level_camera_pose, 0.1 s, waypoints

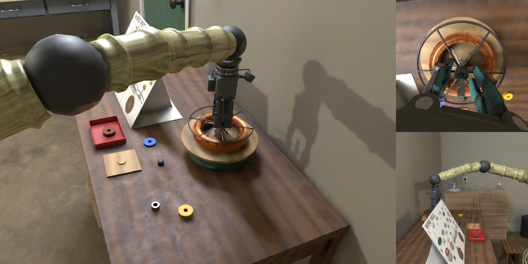R 93 561 825, 0 100 0, 2 0 -100, 46. Camera 697, 2 60 80, 100 -4 0
R523640456500600500502500400046

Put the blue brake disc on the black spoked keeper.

R523628456500600501501501400046
